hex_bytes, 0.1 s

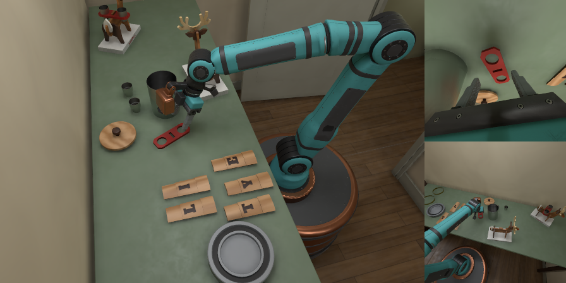R -116 820 753, -37 92 -15, 52 7 -85, 68. Camera 894, 0 78 62, 100 0 0

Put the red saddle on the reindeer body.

7CD7ED8287C681B7C8610
